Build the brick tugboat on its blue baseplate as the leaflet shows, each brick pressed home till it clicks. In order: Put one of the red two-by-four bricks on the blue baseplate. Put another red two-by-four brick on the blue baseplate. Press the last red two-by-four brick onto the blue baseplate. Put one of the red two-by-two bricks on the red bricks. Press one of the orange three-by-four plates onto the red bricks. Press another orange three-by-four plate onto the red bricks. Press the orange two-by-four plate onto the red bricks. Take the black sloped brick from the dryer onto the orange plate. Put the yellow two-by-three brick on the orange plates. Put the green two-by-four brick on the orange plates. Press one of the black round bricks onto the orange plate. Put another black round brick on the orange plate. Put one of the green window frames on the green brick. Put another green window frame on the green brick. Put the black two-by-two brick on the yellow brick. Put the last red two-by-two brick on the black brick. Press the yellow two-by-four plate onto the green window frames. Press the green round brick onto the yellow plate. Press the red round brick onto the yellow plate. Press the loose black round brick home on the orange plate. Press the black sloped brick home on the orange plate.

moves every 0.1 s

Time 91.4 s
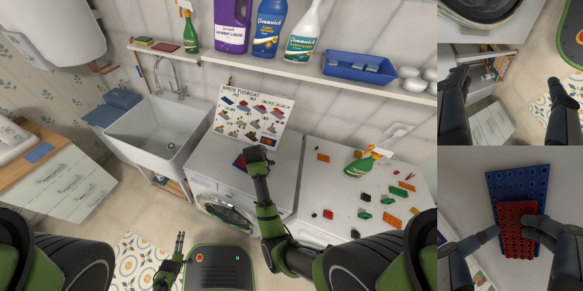C552 R551680358508599512443515419033t500476629i512525634m488526634e553660259 L446774274500570572500572430126t500575645i512426647m488426647e440650199 E500552

R500490498i500505502m500504502
R500485499i500503500m500502500
R500481500i500497496m500496496
R500485500i500494495m500494495
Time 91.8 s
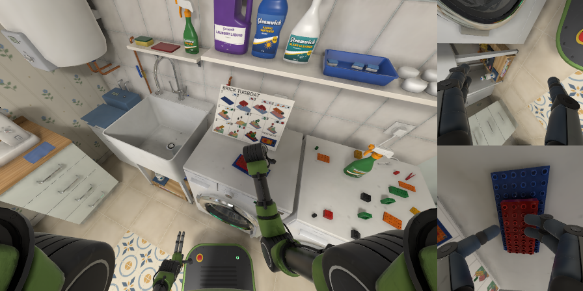C552 R551676358509599513443515419036t500476629i512529635m488529635e552660260 L446774274500570572500572430126t500575645i512426647m488426647e440650199 E500552

hold
R500497499m500497498
hold
hold
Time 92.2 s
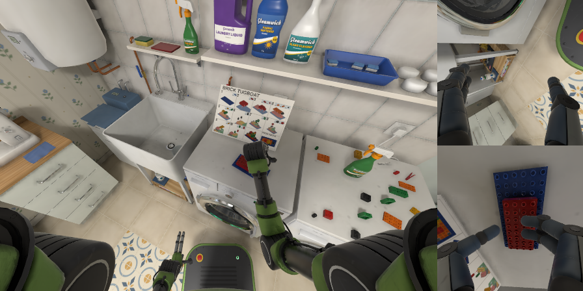C552 R550674358509599513443515419031t500476629i512524631m488524631e552660261 L446774274500570572500572430126t500575645i512426647m488426647e440650199 E500552

Rt500499500
Rt500493507i500505506m500505506
Rt500477515i500521514m500521514
Rt500461516i500538516m500539516
Rt500460510i500542509m500543510
